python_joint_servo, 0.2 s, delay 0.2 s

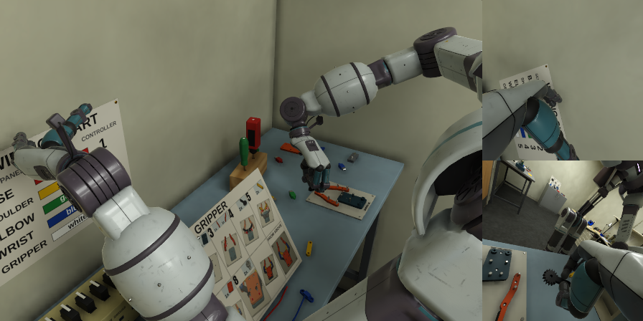R joints 81 65 -101 96 122 -82 -125, 464 -357 96, -6 14 -99, -82 56 12, 0, tips 23 42 133, 27 70 136, 9 56 78. L joints 36 10 10 114 33 -67 98, 781 247 496, 64 -77 9, -72 -55 43, 119, tips 21 14 152, 30 -130 154, 6 -130 154. Torso joints 561. Base. Camera 83 677 868, 45 -72 -52, -85 -53 0
right.servo_j([1.421, 1.128, -1.758, 1.669, 2.128, -1.439, -2.184])
right.gripper.move(0.000)
right.move_thumb(0.023, 0.042, 0.133)
right.move_index(0.027, 0.070, 0.136)
right.move_middle(0.009, 0.056, 0.078)
left.servo_j([0.636, 0.176, 0.173, 1.992, 0.581, -1.174, 1.710])
left.gripper.move(0.119)
left.move_thumb(0.021, 0.014, 0.152)
left.move_index(0.030, -0.130, 0.154)
left.move_middle(0.006, -0.130, 0.154)
torso.move(0.561)
base.move(0.000, 0.000, 0.000)

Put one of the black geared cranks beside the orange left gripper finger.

right.servo_j([1.356, 1.290, -1.766, 1.741, 2.056, -1.317, -2.094])
right.move_thumb(0.025, 0.047, 0.131)
right.move_index(0.028, 0.064, 0.132)
left.servo_j([0.636, 0.176, 0.173, 1.990, 0.580, -1.174, 1.711])
left.move_thumb(0.021, 0.013, 0.152)
